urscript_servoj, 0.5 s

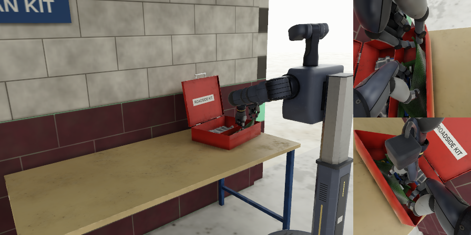R joints 69 52 -83 98 69 -49 12, 569 -196 143, -4 -3 -100, 80 60 -5, 0, tips 17 40 123, 17 56 124, 7 45 63, -10 43 56, -22 42 51. L joints 73 -4 -93 50 75 -61 12, 580 -92 81, -24 24 -94, -66 67 34, 17, tips 15 -24 124, 15 -69 125, 7 -44 75, -10 -40 66, -22 -39 60. Torso joints 783. Base. Camera -775 1375 697, 80 -54 -25, -56 -82 -4
servoj([1.2122, 0.9049, -1.4496, 1.7080, 1.2127, -0.8574, 0.2108]) # right
rq_move(255) # right
set_thumb([0.017, 0.040, 0.123]) # right
set_index([0.017, 0.056, 0.124]) # right
set_middle([0.007, 0.045, 0.063]) # right
set_ring([-0.010, 0.043, 0.056]) # right
set_little([-0.022, 0.042, 0.051]) # right
servoj([1.2817, -0.0737, -1.6312, 0.8768, 1.3080, -1.0695, 0.2110]) # left
rq_move(209) # left
set_thumb([0.015, -0.024, 0.124]) # left
set_index([0.015, -0.069, 0.125]) # left
set_middle([0.007, -0.044, 0.075]) # left
set_ring([-0.010, -0.040, 0.066]) # left
set_little([-0.022, -0.039, 0.060]) # left
set_torso([0.783])
set_base([0.000, 0.000, 0.0000])

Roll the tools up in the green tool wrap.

set_thumb([0.017, 0.053, 0.118]) # right
set_index([0.019, 0.044, 0.119]) # right
set_little([-0.022, 0.041, 0.051]) # right
rq_move(239) # left
set_thumb([0.015, -0.031, 0.124]) # left
set_index([0.015, -0.059, 0.125]) # left
set_middle([0.006, -0.044, 0.075]) # left
set_base([0.000, 0.000, -0.0002])
